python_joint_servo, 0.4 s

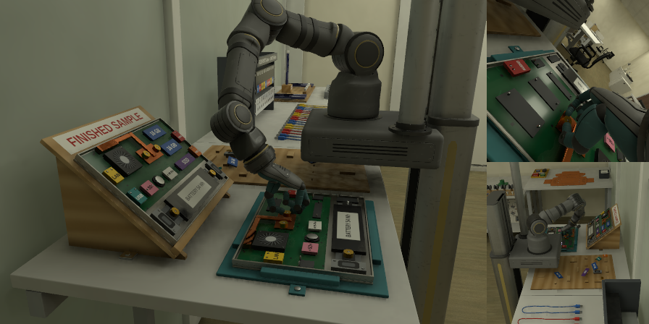R joints -25 68 46 90 -15 59 -116, 181 359 782, 0 0 -100, -100 -6 0, 3, tips 10 28 91, 16 51 92, 5 38 53. Torso joints 557. Base. Camera 91 1098 1124, 22 -93 -30, -97 -23 -1
arm.servo_j([-0.432, 1.183, 0.805, 1.566, -0.268, 1.029, -2.022])
arm.gripper.move(0.003)
arm.move_thumb(0.010, 0.028, 0.091)
arm.move_index(0.016, 0.051, 0.092)
arm.move_middle(0.005, 0.038, 0.053)
torso.move(0.557)
base.move(0.000, 0.000, 0.000)

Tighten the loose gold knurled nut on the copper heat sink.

arm.servo_j([-0.461, 1.200, 0.806, 1.526, -0.296, 1.087, -2.066])
arm.gripper.move(0.000)
arm.move_thumb(0.019, 0.051, 0.074)
arm.move_index(0.020, 0.030, 0.076)
